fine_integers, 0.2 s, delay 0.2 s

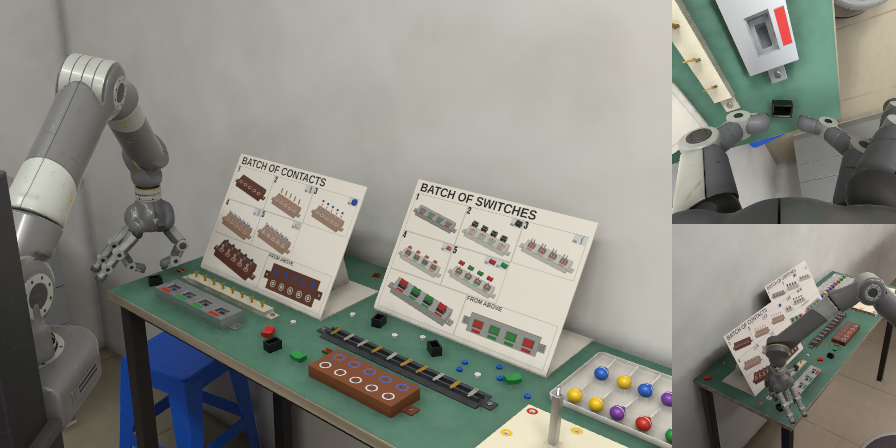R 673 -16 40, -2 3 -100, -51 86 3, 32, tips 0 -29 158, 30 125 157, 0 26 160, -30 125 157. Base. Camera -936 -588 760, 93 8 -35, 8 -100 -1
67317,-1643,4015,8204,-30198,-512,3209,0,-2902,15783,3034,12462,15670,0,2637,16018,-3034,12464,15658,0,0,0

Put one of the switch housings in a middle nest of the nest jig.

67397,-1566,2029,8208,-30206,-515,3235,0,-2838,15780,3034,12528,15665,0,2653,15984,-3034,12472,15649,-7,0,0
